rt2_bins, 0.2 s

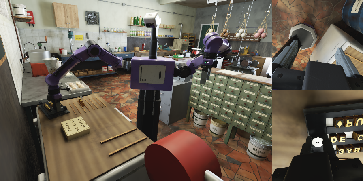R 365 -655 62, 0 -1 -100, -56 -83 1, 26. L 401 289 338, 1 0 -100, 87 -50 1, 94. Base. Camera 1220 -46 562, -93 -6 -36, -8 100 3

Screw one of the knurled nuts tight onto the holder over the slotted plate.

0 128 128 128 129 126 44 255 128 128 128 128 128 128 0 128 128 128
